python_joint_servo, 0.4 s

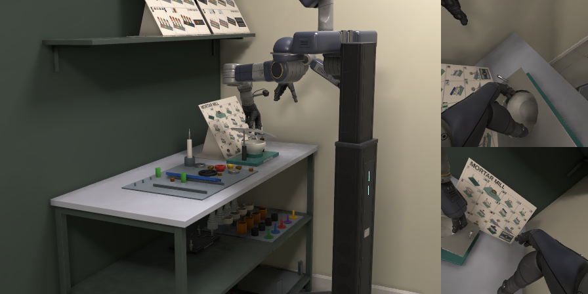R joints 83 60 -63 106 59 -84 8, 457 -398 275, 0 0 -100, 100 -1 0, 96, tips 15 -12 123, 21 106 124, 4 106 125, -13 107 122, -28 104 102. L joints -15 82 -100 44 101 -59 -23, 496 -165 145, -9 27 -96, -18 94 28, 78, tips 16 -9 127, 23 -102 125, 6 -101 127, -10 -41 66, -21 -39 60. Torso joints 708. Base. Camera -1113 2170 644, 60 -77 -20, -79 -61 -1
right.servo_j([1.448, 1.044, -1.097, 1.857, 1.023, -1.474, 0.134])
right.gripper.move(0.096)
right.move_thumb(0.015, -0.012, 0.123)
right.move_index(0.021, 0.106, 0.124)
right.move_middle(0.004, 0.106, 0.125)
right.move_ring(-0.013, 0.107, 0.122)
right.move_little(-0.028, 0.104, 0.102)
left.servo_j([-0.254, 1.435, -1.741, 0.773, 1.770, -1.026, -0.399])
left.gripper.move(0.078)
left.move_thumb(0.016, -0.009, 0.127)
left.move_index(0.023, -0.102, 0.125)
left.move_middle(0.006, -0.101, 0.127)
left.move_ring(-0.010, -0.041, 0.066)
left.move_little(-0.021, -0.039, 0.060)
torso.move(0.708)
base.move(0.000, 0.000, 0.000)

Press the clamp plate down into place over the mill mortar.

right.servo_j([1.451, 1.044, -1.097, 1.869, 1.022, -1.478, 0.141])
left.servo_j([-0.193, 1.437, -1.736, 0.865, 1.755, -0.981, -0.376])
left.gripper.move(0.096)
left.move_thumb(0.024, 0.043, 0.105)
left.move_index(0.023, -0.112, 0.121)
left.move_middle(0.004, -0.138, 0.112)
base.move(0.000, 0.000, -0.001)
